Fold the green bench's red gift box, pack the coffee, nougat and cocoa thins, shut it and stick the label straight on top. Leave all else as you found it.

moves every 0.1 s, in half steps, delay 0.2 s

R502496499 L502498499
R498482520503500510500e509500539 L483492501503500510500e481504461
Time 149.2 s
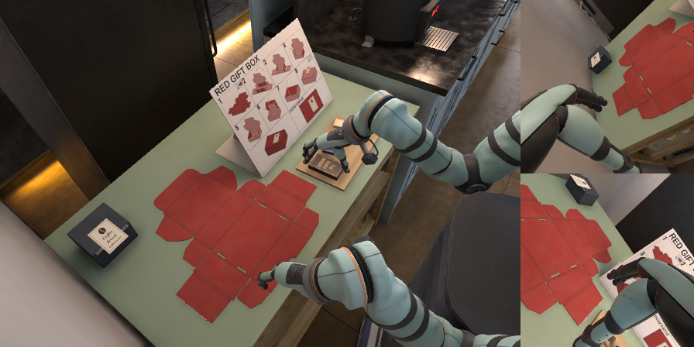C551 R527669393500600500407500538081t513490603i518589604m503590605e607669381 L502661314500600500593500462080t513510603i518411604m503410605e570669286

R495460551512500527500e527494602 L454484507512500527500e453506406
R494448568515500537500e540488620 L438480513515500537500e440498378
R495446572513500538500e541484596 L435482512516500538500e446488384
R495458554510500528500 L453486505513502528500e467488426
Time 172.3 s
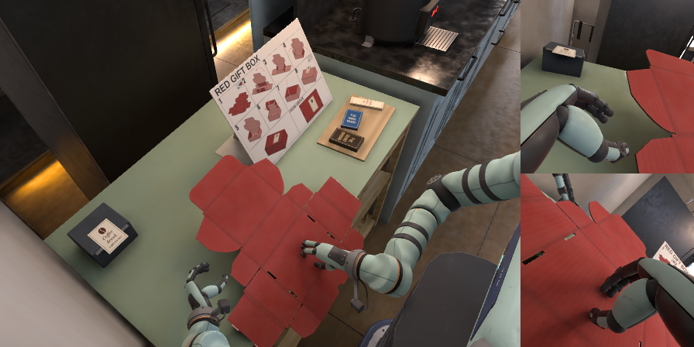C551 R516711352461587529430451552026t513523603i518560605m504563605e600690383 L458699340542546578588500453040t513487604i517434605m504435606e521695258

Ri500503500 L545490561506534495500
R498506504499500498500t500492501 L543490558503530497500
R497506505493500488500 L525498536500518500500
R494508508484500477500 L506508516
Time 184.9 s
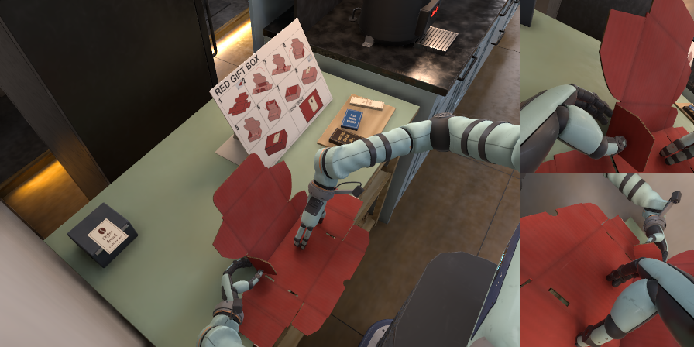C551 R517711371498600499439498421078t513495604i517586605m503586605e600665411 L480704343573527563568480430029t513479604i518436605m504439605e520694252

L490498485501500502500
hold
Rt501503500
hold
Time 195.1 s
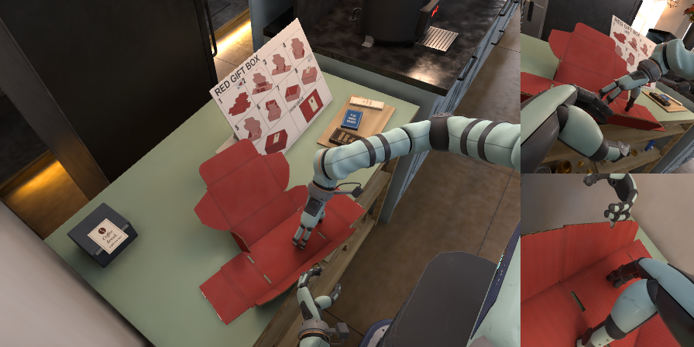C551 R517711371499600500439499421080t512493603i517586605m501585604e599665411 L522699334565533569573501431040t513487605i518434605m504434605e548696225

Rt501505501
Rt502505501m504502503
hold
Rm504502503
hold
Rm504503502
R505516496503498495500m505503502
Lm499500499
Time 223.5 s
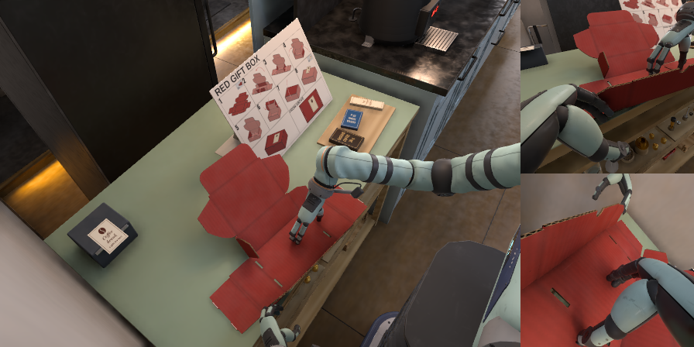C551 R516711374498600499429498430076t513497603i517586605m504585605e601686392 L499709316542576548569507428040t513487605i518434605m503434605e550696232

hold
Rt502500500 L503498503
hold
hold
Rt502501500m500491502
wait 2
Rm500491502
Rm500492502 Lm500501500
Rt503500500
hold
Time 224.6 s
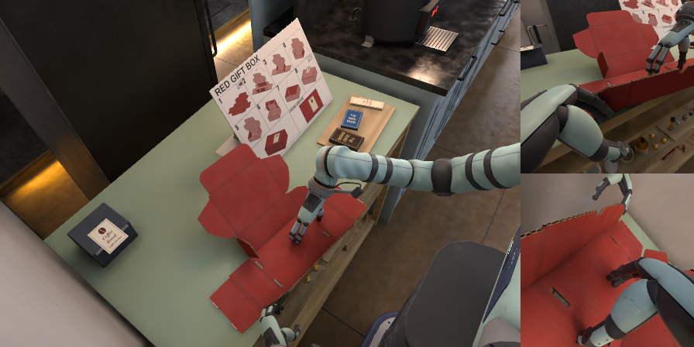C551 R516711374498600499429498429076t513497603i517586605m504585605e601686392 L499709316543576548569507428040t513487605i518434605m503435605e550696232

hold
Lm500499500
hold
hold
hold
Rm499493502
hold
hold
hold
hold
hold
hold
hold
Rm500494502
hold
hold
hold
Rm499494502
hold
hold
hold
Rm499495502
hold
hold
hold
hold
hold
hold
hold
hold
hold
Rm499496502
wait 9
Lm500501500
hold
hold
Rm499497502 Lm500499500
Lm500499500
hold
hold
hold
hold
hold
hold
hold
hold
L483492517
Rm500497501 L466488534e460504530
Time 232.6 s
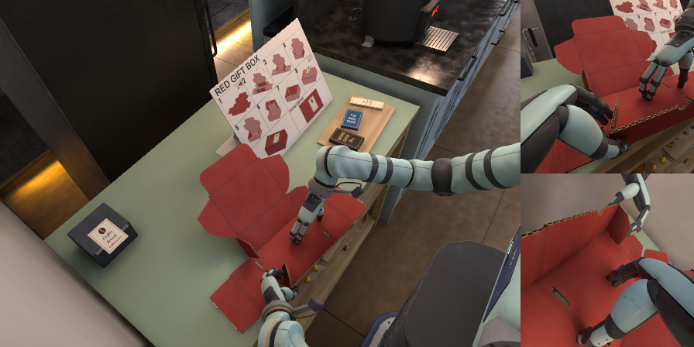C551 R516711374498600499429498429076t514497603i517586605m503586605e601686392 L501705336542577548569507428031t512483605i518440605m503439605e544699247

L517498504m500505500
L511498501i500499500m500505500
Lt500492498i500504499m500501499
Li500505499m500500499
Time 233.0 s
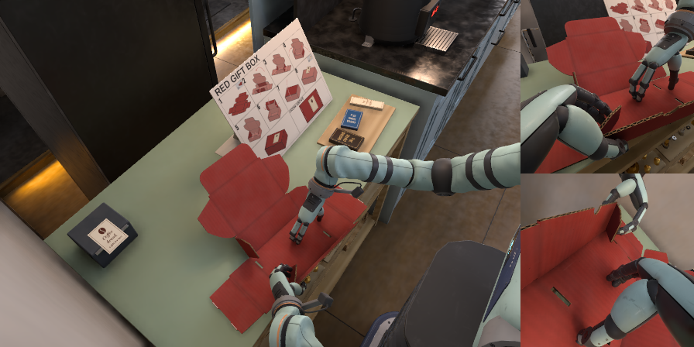C551 R516711374498600499429498429076t514497603i517586605m503586605e601686392 L505705338542577548569508428029t513484605i518439605m503445605e547700248

Lt501492499i500505500m500501499
Li500504500m500503499
Lt500494500i500504500m500504499
Lt500493499i500505499m500505499
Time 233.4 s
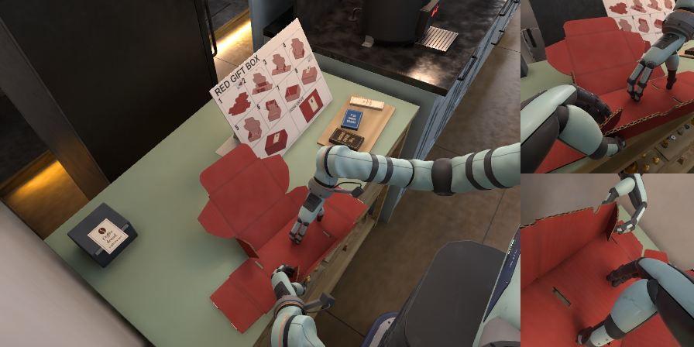C551 R516711374498600499429498429076t514497603i517586605m503586605e601686392 L506705338542577548569508428022t513479604i518442604m503445605e548700248

Lt500492498i500505499m500505499
Lt500491498i500506499m500505499
Lt500491498i500505499m500505499
Lt500491498i500505499m500505499
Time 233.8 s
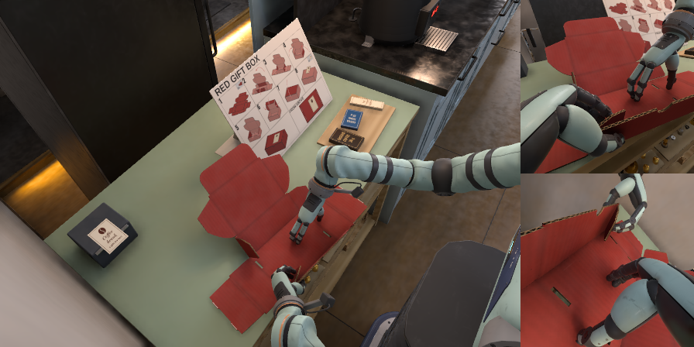C551 R516711374498600499429498429076t514497603i517586605m503586605e601686392 L506705338542577548569508428013t513474604i518447604m503449604e547700248

Lt500491497i500505498m501505498
L497500500i500504499m501505499
Lt500490497i500506498m501506498
Lt500489496
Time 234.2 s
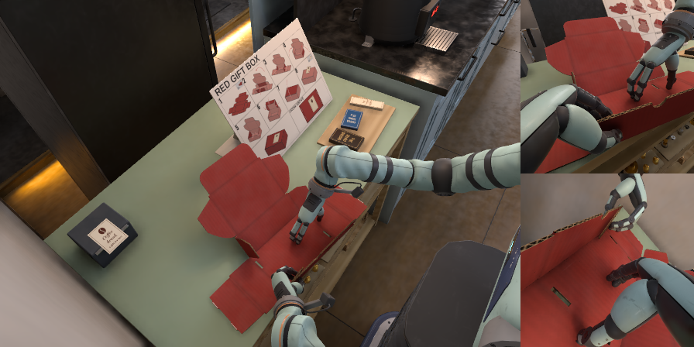C551 R516711374498600499429498429076t514497603i517586605m503586605e601686392 L506705338542577548569508428004t514469603i518452603m503453604e547700248

Lt500487496i499507498m500507497
L500498500t500486495i499508497m500508497
Lt500484494i499509497
Lt500483493i500510496m500509496
Lt500487495i500507497m500508496
hold
Lm500507497
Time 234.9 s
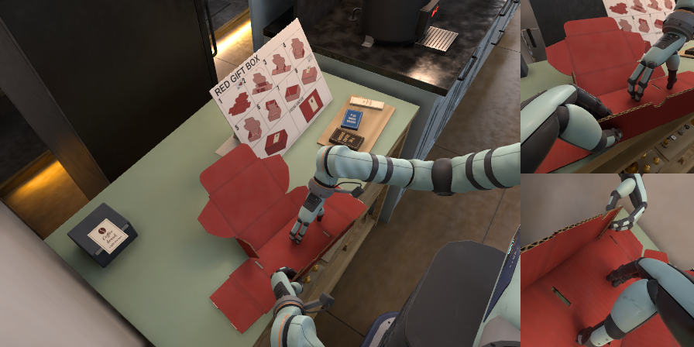C551 R516711374498600499429498429076t514497603i517586605m503586605e601686392 L505705338542577548569508428002t514469603i518453604m504454605e547700248

Lt499488496i499506498
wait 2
Lt500487495i500507497
Lt500485494i500508496
Lt500483493i499510496m500509496
Rm499496501 Lt500485494i499508497m500508496
Lt500484494i499509497m500509496
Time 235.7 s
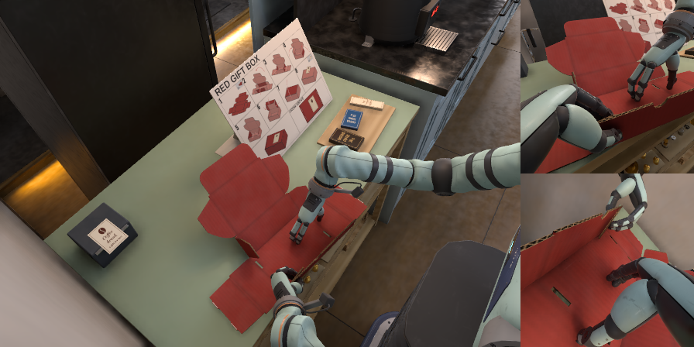C551 R516711374498600499429498429076t514497603i517586605m503586605e601686392 L505705338542577548569508428002t513469604i517454604m504454605e547700248

Lt500483494i500509496
Rm499496502 Lt500484494
Lt499485495i500508497m500508497
Lt499487495i500506497m499507496
Lt499488496i499505498m499507497
Lt499489496m500506497
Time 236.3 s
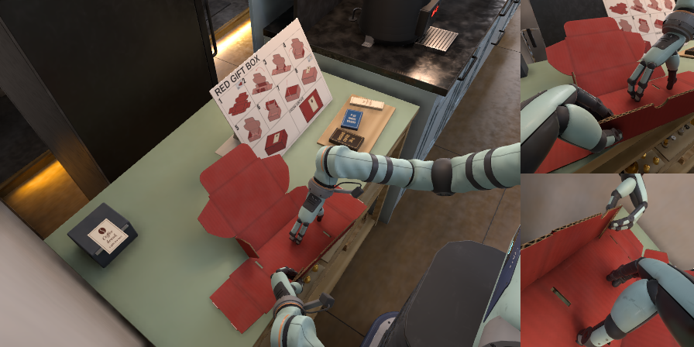C551 R516711374498600499429498429076t514497603i517586605m503586605e601686392 L505705338542577548569508428002t513470604i518454604m504454605e547700248

Li499504498
Lt499490496
hold
Lt499489496i500505498
Lt500486495i500507497m500507496
Lt500484494i500508497m500508496
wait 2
R498504504502506496500
R495492507502512496500
R495492504t499498501 Lt499485495m500507497
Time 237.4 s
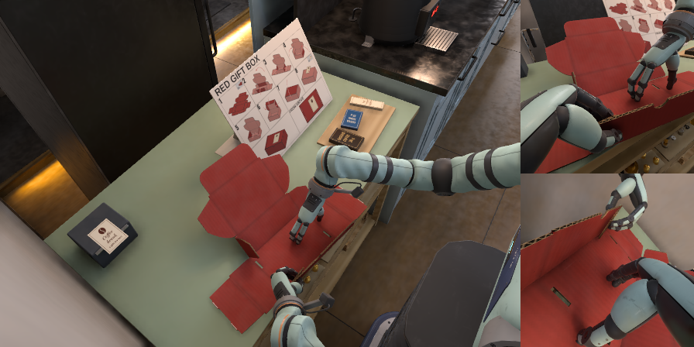C551 R516711374498600499429498430076t514497603i517586605m504586605e601686392 L505705338542577548569508428003t513470604i518454603m504455605e547700248

R500494500t497497501m500499500 Lt499486495i499506498
Rt497497501m501502499 Lm500506497
Rm501503498 Lt499487496
Lt499489496i500505498
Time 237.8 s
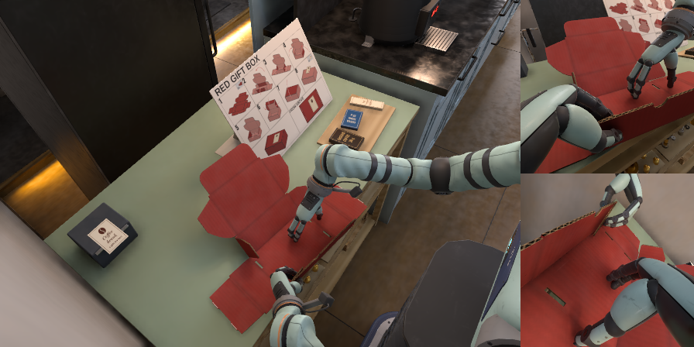C551 R515710375500600500426500433076t515495604i517586605m503582607e600686393 L505705338542577548569507428003t513470604i518454604m503455605e547700248

Lt499490497m500506497
Rm500501500 Lt499491497i500504498m500505497
R501498502
Lt499491497i500503499m501505498
Li500504499
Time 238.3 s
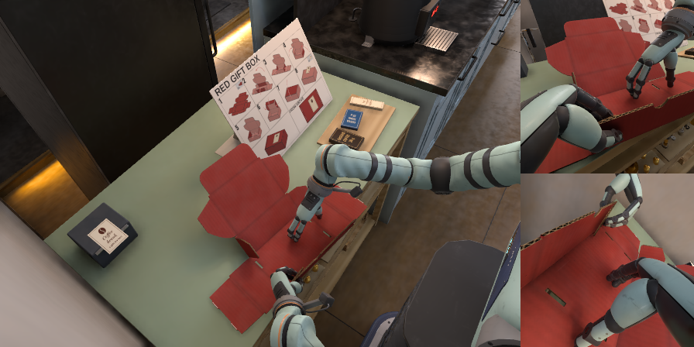C551 R515710375500600500426500433080t513493604i517586605m504585605e600686393 L505705338542577548569508428003t513470604i517454604m503455605e547700248

Lt499489496i500505498
hold
R506498498500496500500 L512500498500496500500t498491497
R512498498500488500500 L529502494500488500500i500504498
R516498497500482500500 L540502492500482500500e551504484
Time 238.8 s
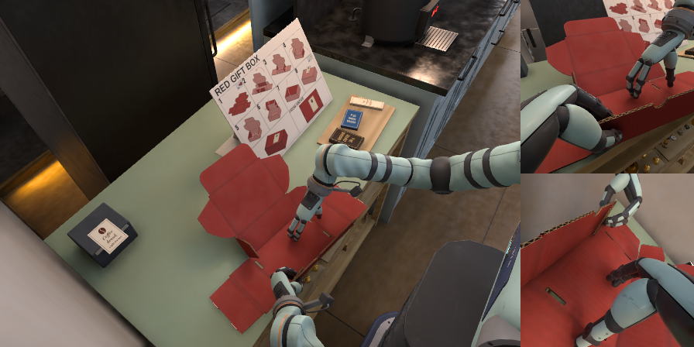C551 R515710375500600500426500433080t513493604i517586605m503586605e600686393 L505705338542577548569508428003t513470604i517454604m504454605e547700248

R517498496500480500500 L546500493500480500500t499489497m500506497e546500475
R513498497500484500500 L536500493499484498500t500488496i500504499m500507497e536498481
L519500498500492497500e516498492
hold
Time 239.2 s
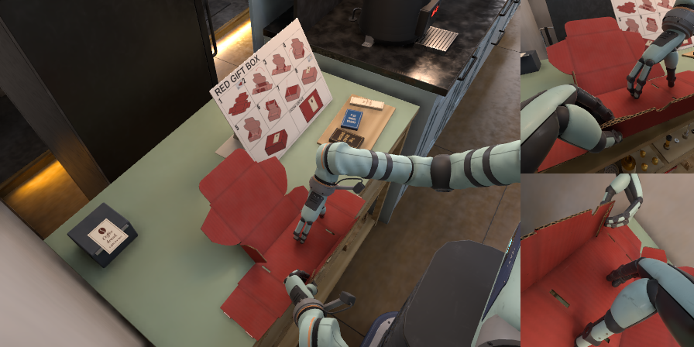C551 R518710374500600500434500425080t513493604i517586605m503586605e601685395 L512705337536577553577508437004t512471604i518455603m503454605e557700245

Lt500489496
Lt500490497i500503499m501505498
Li500502499
R504496499 L504500499t500491497
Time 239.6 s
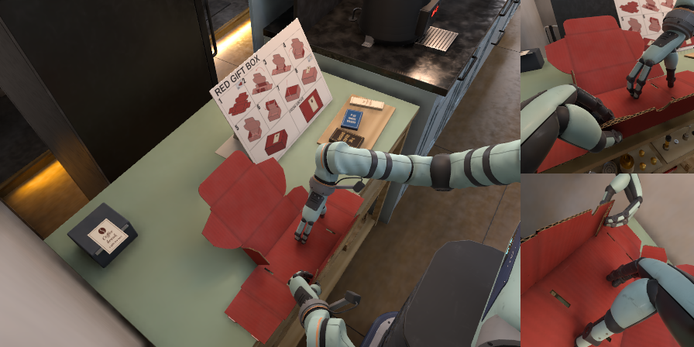C551 R518710374500600500437500423080t513493604i517586605m503586605e601685395 L514705336535576554579507440004t512471604i518455604m503454605e559700243

R506496498 L506500498e494498489
R506498498 L509498498m500506497e487496485
R506498498 L509498498500500500500e487496485
R506498498 Lt501490497e491496489
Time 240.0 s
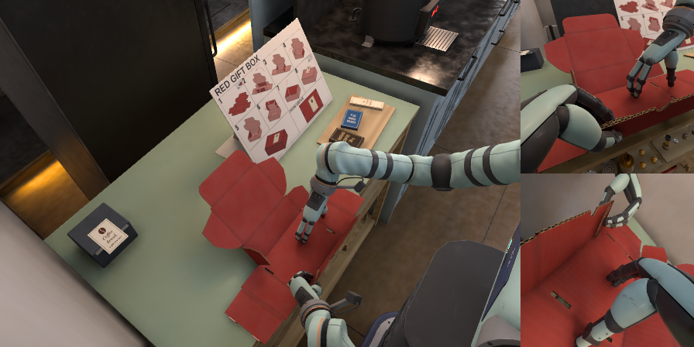C551 R519710374500600500437500423080t513493604i517586605m503586605e601685395 L515705336534577554579507439004t512471604i518455604m504454605e559700242

L504500499t501489496i499503498
Lt501488496
Lt501487496i499504499m500507497
Lt501485495i500506498m500508496
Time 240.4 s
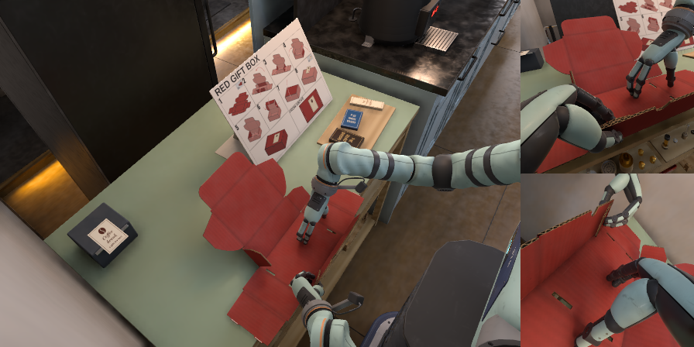C551 R520710374500600500437500423080t513493604i517586605m503586605e602685395 L515705336534577554579507439004t512471604i518455603m503454605e557699240

R498500501500498500500 Lt502484494i500507497m501509496
R491502502500496500500 Li500507497
R490506503 Lt501486495i500505498m501508497
R494508502
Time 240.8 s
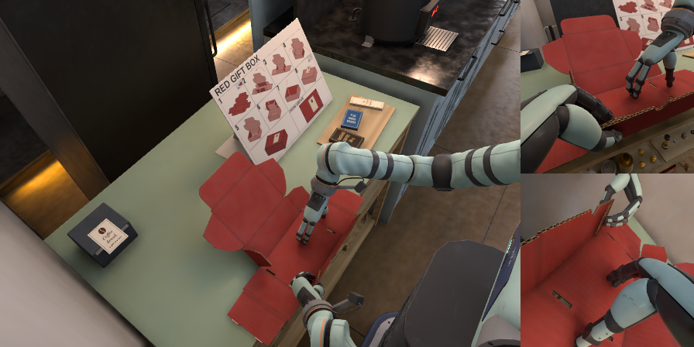C551 R519711374500600500438500422080t513493604i517586605m504586605e602685395 L516705336534577554579507439003t512471604i518455603m504454605e557699240

R498512501
R501516502502500499500 Lt501487496m500507497
R501518502m498501501 Lt501488496i499504498m500506497
Ri501500500 Li499504499
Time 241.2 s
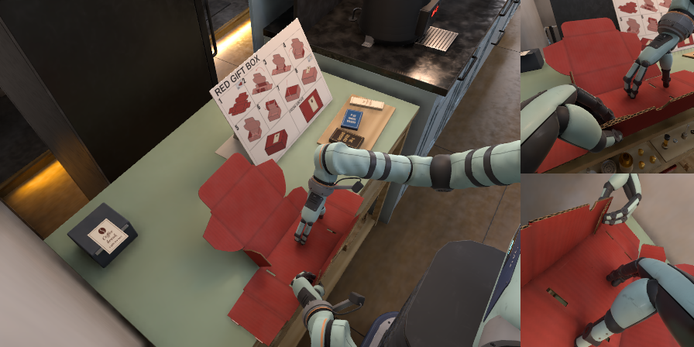C551 R518711374499600499438499421080t513493604i517586605m505585604e600685394 L516705336534577554579508439003t512471604i518455603m504454605e557699240

Rm497501502 Lt501489497i499503499
Lm500507497
Rm497502502 Lt501490497
L498500501499502498500t500495498i500502499m500504498
Rm497502502 L495498504497506497500t500500499i501500500m501500500
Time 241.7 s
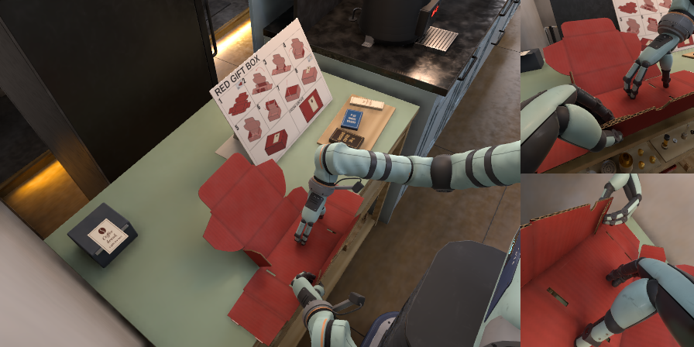C551 R518711374498600499439498421080t513492604i518586605m504585604e600685394 L516705336534577554579508439004t512471605i517454604m503454605e557699240

L494498505497510497500t500501500i500499500m500499500
Rt500502500m497503502 L491496505497512497500t500501500i500498500m500497500
Rm497503502 L491480505491508502500t500501500i500497500m500497500
Rt500502501m496503503 L491454502482502512500t500501499i500496500m500496500
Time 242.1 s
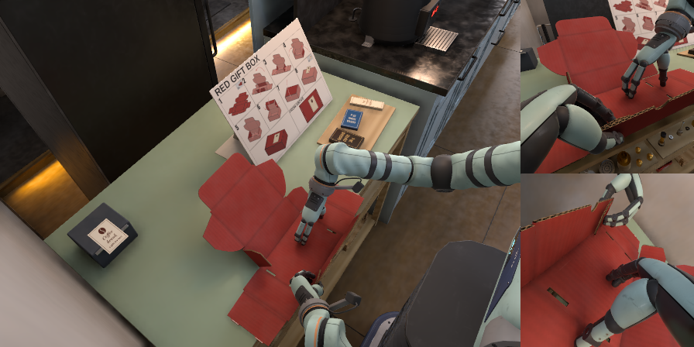C551 R518711374498600499439498421080t512492604i518586605m504585604e601685394 L515705336538577551576506435007t512473605i518454604m504453605e553699240

L494440508474502522500t501507499i500489501m500489500
L491442520467506530500t501513499i500481501m500487500
L484456531468516534500t501515499i500483501m500490500
Rm496503501 L476476540471528534500t500508500i500492501m500491500
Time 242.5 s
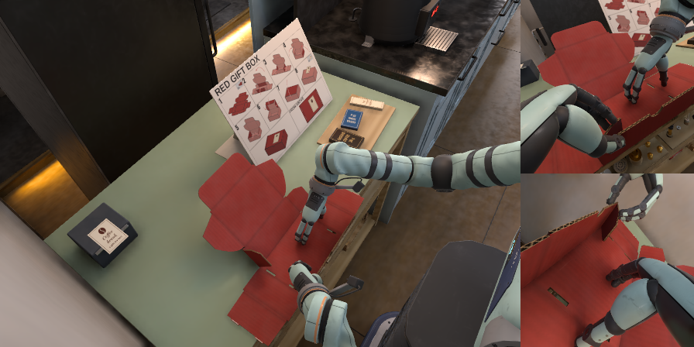C551 R518711374498600498439497421080t512493604i518586605m504585606e601685394 L514696337530588537573504432020t512479604i518446604m503445605e542698244

Rm496504501 L470488545471536531500t500502500
Rt501501500 L470492545473538530500t500498501e433468563
L475508539478534526500m500499500
Rm496504500 L482534528484524518500
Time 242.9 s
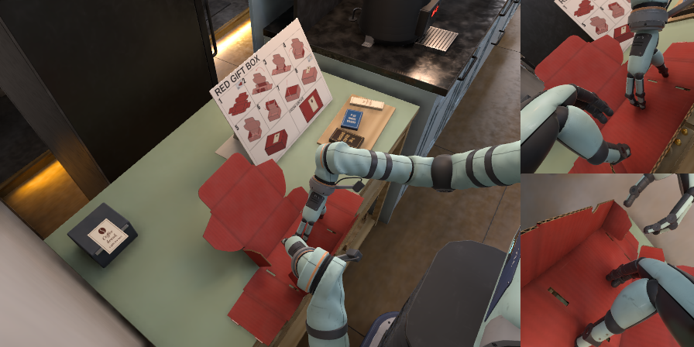C551 R518711374497600498439497421079t512493604i518586605m504585606e601685394 L508691346511599512555504417041t513489604i518434606m503435605e523692259

L487558516490514510500
L494578505
L498572501
L499546498
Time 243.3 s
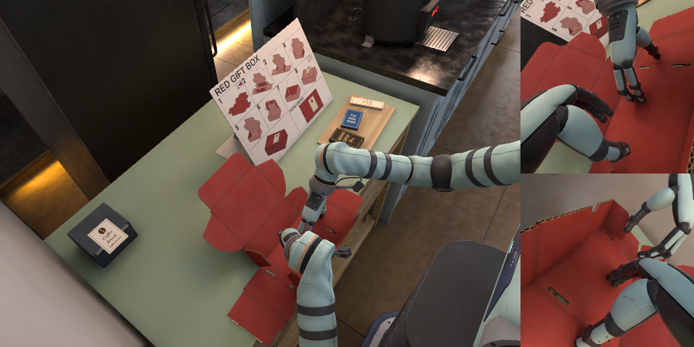C551 R518711374498600498439497421080t513493604i518586605m504585605e601685394 L504701351500600499541500409040t513487605i517434606m503434605e517689265

Rt501502500 L499528498
Rt501503500m495504501 L500522500
R498504501 L500516500
R498482501t501504500m495504501e490494503
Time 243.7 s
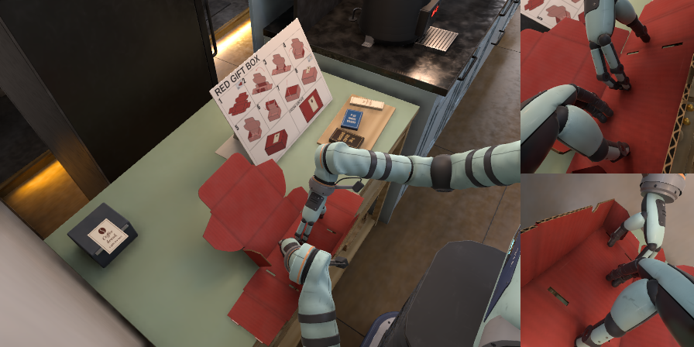C551 R518711374498600498439498421080t513493604i518586605m504585605e601685394 L504711351499600500541500409040t513488605i517435605m503434605e521691261

R497472500t501501500
R499478498t500498500m502498499 Li501499500
Rm504497499 Lt500498500
Rm504497499 Lt500497500i501498500
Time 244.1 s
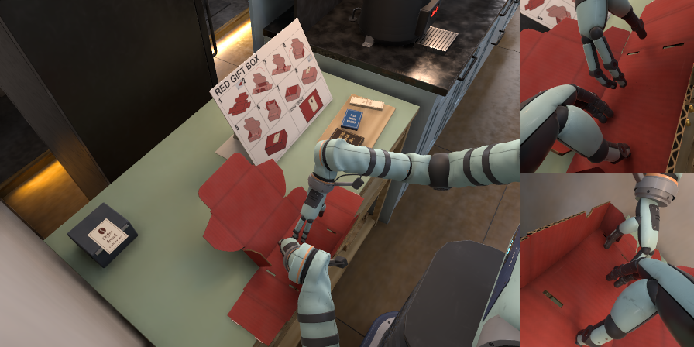C551 R518708374500600500438500421079t514496604i518586605m499589606e599684395 L504711351500600500541500409040t513489605i518436605m503435605e521692261

hold
R504492515491512492500t499509500i500494500m501495500
R513480541475534479500t499514500i500488500m500490500 Lt500497500i500498501
R521474560464548472500t499514500i500488500m500487500 Lm500500501
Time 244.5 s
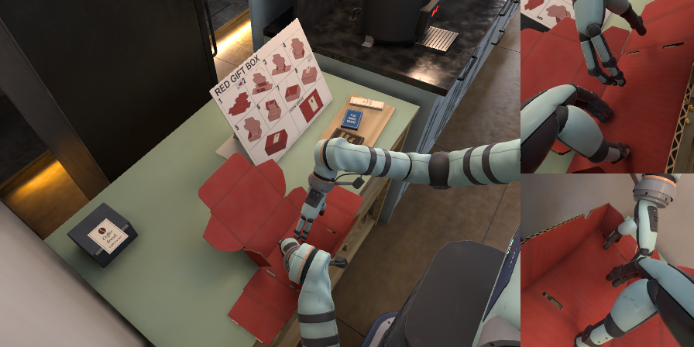C551 R518707375501600499437500422079t513494604i518585605m503586605e599684396 L504711351500600500541500409041t513488604i518435605m504434605e521692261

R525472565463554471500t500512500i500489500m500488500 Lt500497500
R520476562461554475500t500506500i500495500m500488500
R507486556459556485500t500505500i500495500m500495500e532508507 Lt500496500i500497500
R497496552458558496500i500496500m500495500e534522488
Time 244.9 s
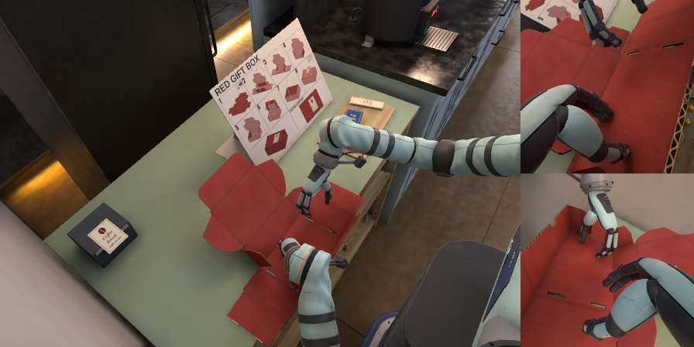C551 R523701386515594470413498450049t512510604i518571605m503572605e604681403 L504711351499600500541501409040t513488604i518435605m504434605e521692261

R491504549459558503500t501507500i500495500m500499500e535530476
R489506546460558508500t500501500i500498500m500498500
R487508544460560508500t500506500i500495500m500497500 Lt500495500
R488510541460560508500t500498500i499500500m500499500
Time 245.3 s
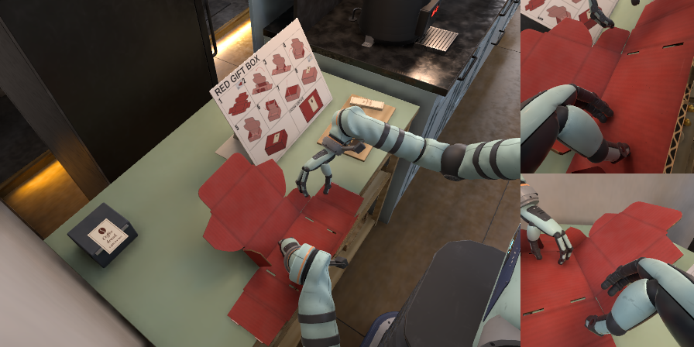C551 R522700397497579438401491494039t513515604i518566605m503566605e611684402 L504711351499600500541500409041t513488604i518435605m503434605e521691261

R488510541461560509500 Li501497501
R488508541462562508500i500502500
R488508539461560506500t500498500e510532437 Lt500495500
R478520533467550507500e492522447 Li501496500
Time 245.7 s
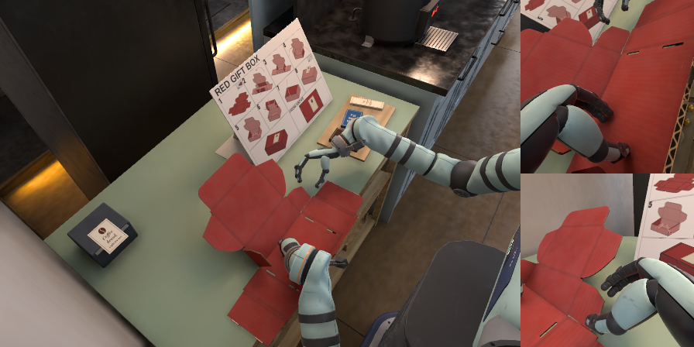C551 R518702406461555426409491541038t513514604i517565605m503565605e617691394 L504711351499600500541500409040t513488605i518435605m504434605e521691261

R460544530480532504500e479502484
R449544511491502502500e462484516 Lt500495500
R450520477498470501500e442470533
R453502453502450499500e425456538 Li500498500
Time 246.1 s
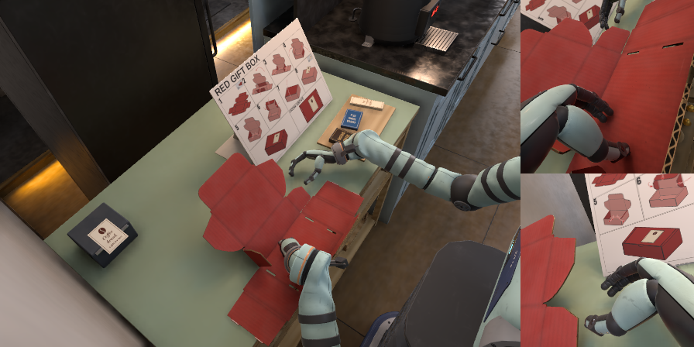C551 R511707414438538431426500567040t513513604i518566605m503565605e616695386 L504711351499600500541500409041t513488605i518433605m504434605e521691261

R455496446502442499500e411442540
R472490450502444499500e420444532 Lt500494499i499498500
R500480459502452499500e452460524
R520478465500464500500 L500516497500500500500
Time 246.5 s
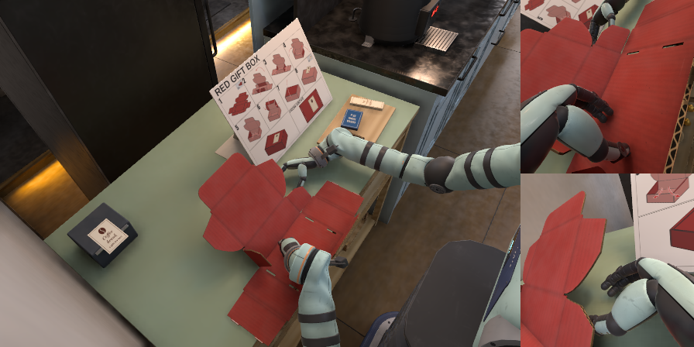C551 R502709404468537413406500535040t513513604i518566605m503565605e600685393 L504711351499600500541500409041t513488605i518433605m503434605e521691261

R531488469500476500500 Lt500493500m500500501
R534496472500486500500 Lt500493500i499499501
R532500473t501497501 Lt500493500
R530500473t501495501
